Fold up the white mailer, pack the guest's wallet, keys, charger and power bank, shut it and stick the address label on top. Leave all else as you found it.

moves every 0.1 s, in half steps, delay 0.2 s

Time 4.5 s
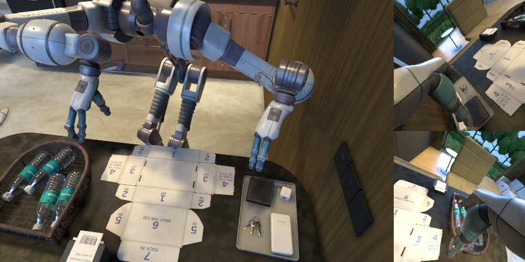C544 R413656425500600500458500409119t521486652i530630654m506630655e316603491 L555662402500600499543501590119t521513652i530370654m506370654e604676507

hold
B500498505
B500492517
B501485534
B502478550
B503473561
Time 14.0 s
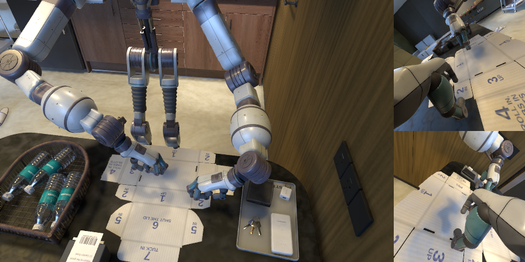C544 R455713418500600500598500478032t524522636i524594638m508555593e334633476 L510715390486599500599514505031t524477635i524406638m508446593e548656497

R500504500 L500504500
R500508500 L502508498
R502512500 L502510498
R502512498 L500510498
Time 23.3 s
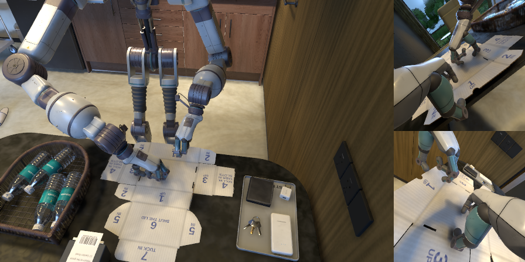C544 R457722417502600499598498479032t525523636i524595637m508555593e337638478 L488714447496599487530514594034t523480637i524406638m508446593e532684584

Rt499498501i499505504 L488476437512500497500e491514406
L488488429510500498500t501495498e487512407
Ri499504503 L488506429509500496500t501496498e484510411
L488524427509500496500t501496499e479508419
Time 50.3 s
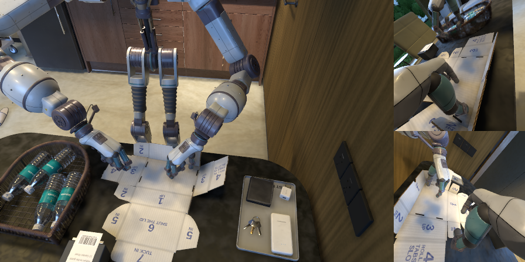C544 R428697409512599492587486452032t524522635i524594637m508554593e311601477 L486717422500600500583500555046t521488654i521398654m508446591e558669535

R496560466502486500500e526574506
R498574482
R501580494500498500500
R501572496
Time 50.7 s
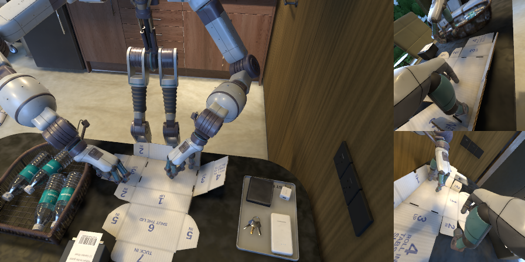C544 R427707400513599495592486463032t524522635i524594637m508554593e317614477 L486717422500600500583500555046t521488654i521398654m508446591e558669535

R500546498
hold
R501504496
hold
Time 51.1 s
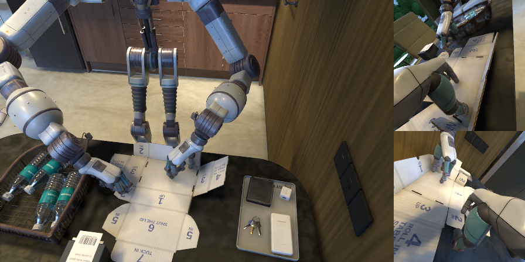C544 R427718400514599495592486464032t524522635i524594637m508554593e320621479 L486717422500600500583500555046t521488654i521398654m508446591e558669535

hold
R502512498
R500520498
R500524500e506506499
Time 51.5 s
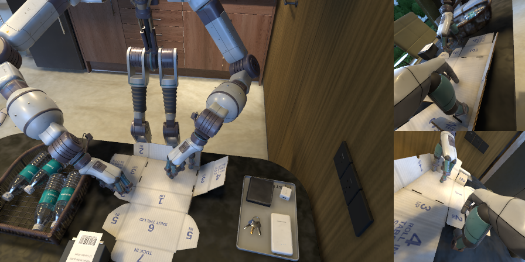C544 R427718400513599495592486464032t524522635i524594637m508554593e320621479 L486717422500600500583500555046t521488654i522398654m508446591e558669535

R500520498e505502497
R499514496e504502499
R500510498500500502500e500504502
Re500502500
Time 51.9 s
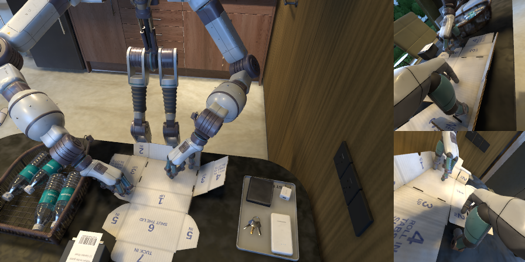C544 R427722401513599495592486464031t524523635i524594637m508554593e321622479 L486717422500600500583500555046t521488654i522398654m508446591e558669535

hold
Rt500499501
R501510496
R503512495
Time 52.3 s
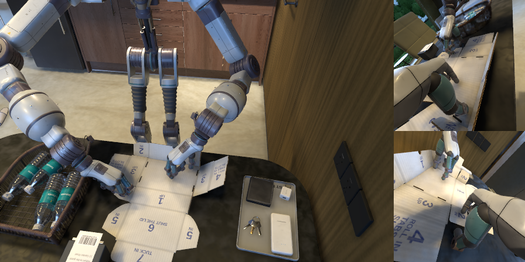C544 R427722401513599495592486464031t523523635i524594637m508554593e321622478 L486717422500600500583500555046t521488654i521398654m508446591e558669535

R509512494
R519512494
R525512492
R525508492
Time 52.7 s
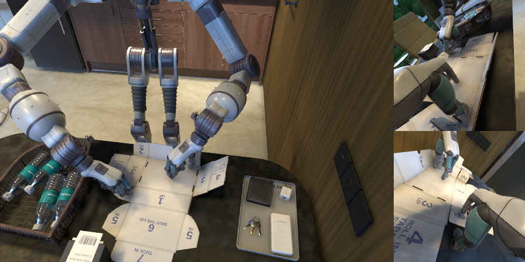C544 R428722400512599495592487463031t523523635i524594637m508554593e322622477 L486717422500600500583500555046t521488654i521398654m508446591e558669535

R515496495t501499502
R509482496
R511470493e494480493
R517462492e499470486
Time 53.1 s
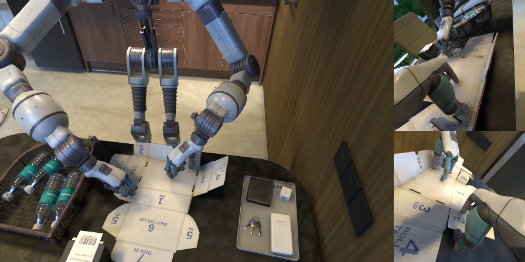C544 R431720400512599495592487464033t523521637i524594637m508554593e324622476 L486717422500600500583500555046t521488654i521398654m508446591e558669535

R531458491502500502500t501502499
R545462490503500505500
R558470485504500509500t501503498
R568484485504500509500
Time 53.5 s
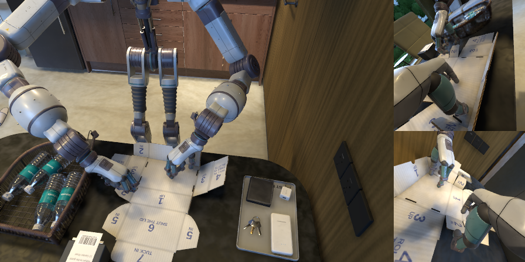C544 R435711398511599496592489463034t524520637i524594637m508554593e325614472 L486717422500600500583500555046t521488654i521399654m508446591e558669535

R575500485504500509500t500503499e568480456
R574518483505500511500e575490458
R567516481504500509500e574498465
R560526484503500505500t500501500e568510476
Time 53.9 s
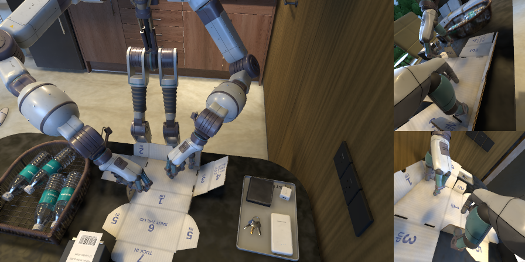C544 R449709396503600499593497463031t524523635i524594637m508554593e338610463 L486717422500600500583500555046t521488654i522398654m508446591e558669535

R552536486t500500501
R544542486
R530544489
R515532493
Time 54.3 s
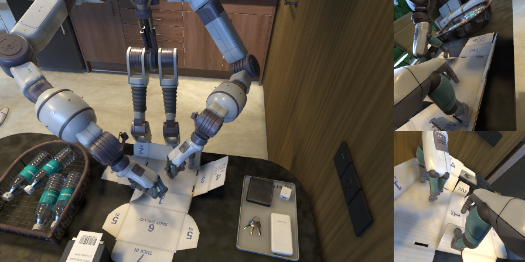C544 R461716393500600501593500463031t524523636i524594637m508554593e351614460 L486717422500600500583500555046t521488654i521398654m508446591e558669535

R489492498
R464452504500502500500e451456499
R436440515500510500500
R426454533500520500500t500499500
